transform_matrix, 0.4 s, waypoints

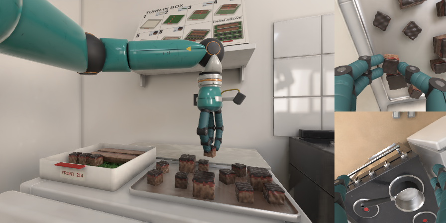R 389 -205 1168, 0 0 -100, 0 100 0, 126, tips 0 -75 146, 12 74 147, -12 74 147. L 533 292 922, 0 0 -100, -98 -20 0, 20, tips 0 19 145, 12 -18 146, -12 -18 146. Base. Head 46 0. Camera 162 64 1008, 70 72 0, 72 -70 0
right matrix: -1.000 0.003 0.002 0.389 0.003 1.000 0.004 -0.205 -0.002 0.004 -1.000 1.168; gripper: 0.126; thumb: 0.000 -0.075 0.146; index: 0.012 0.074 0.147; middle: -0.012 0.074 0.147
left matrix: 0.202 -0.979 0.005 0.533 -0.979 -0.202 0.000 0.292 0.001 -0.005 -1.000 0.922; gripper: 0.020; thumb: 0.000 0.019 0.145; index: 0.012 -0.018 0.146; middle: -0.012 -0.018 0.146
base: 0.000 0.000 0.000
head: 0.801 0.000

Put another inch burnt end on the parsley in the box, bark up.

right matrix: -1.000 0.003 0.003 0.389 0.003 1.000 0.003 -0.204 -0.003 0.003 -1.000 1.169
left matrix: 0.347 -0.938 -0.005 0.422 -0.938 -0.347 -0.003 0.407 0.001 0.005 -1.000 0.933; gripper: 0.017; thumb: 0.000 0.018 0.144; index: 0.012 -0.017 0.146; middle: -0.012 -0.016 0.146
head: 0.801 0.002
